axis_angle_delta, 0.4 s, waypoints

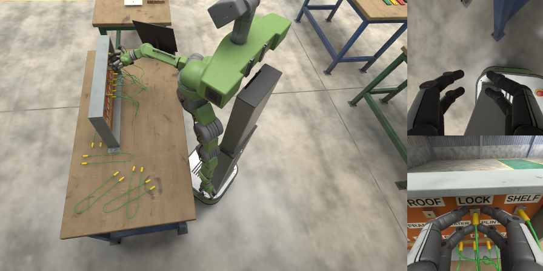R 767 132 1112, 68 64 -37, 68 -73 0, 22, tips 18 -19 147, 18 19 146, -18 11 144, -18 -8 143. L -147 275 571, -27 11 -96, 96 1 -27, 40, tips 18 28 147, 18 -28 147, -18 -28 147, -18 28 147. Base. Camera -256 687 2112, 23 -44 -87, -80 -59 8

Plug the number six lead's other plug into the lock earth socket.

right position: 1.0 0.9 0.3; rotation: 0.61 -0.78 -0.08 0.3; gripper: 2.2; thumb: 0.0 0.0 0.0; index: 0.0 0.0 0.0; middle: -0.1 -0.6 -0.2; ring: 0.0 0.7 -0.3
left position: 0.0 0.0 0.0; gripper: 4.0; thumb: 0.0 0.0 0.0; index: 0.0 0.0 0.0; middle: 0.0 0.0 0.0; ring: 0.0 0.0 0.0
base: 0.0 0.0 0.0
